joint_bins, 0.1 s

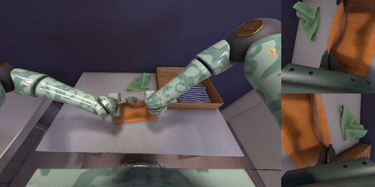R joints 111 6 -137 116 -160 69 20, 466 -41 858, 57 9 -81, 81 8 58, 7. L joints 97 34 -124 127 47 -78 51, 455 113 859, 59 -15 -79, -81 -8 -59, 5. Torso joints 309. Base. Head 0 52. Camera 153 0 1338, 62 0 -79, 0 -100 0

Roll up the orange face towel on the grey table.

128 128 128 128 128 127 128 11 128 128 128 128 128 128 128 10 129 128 128 128 128 128
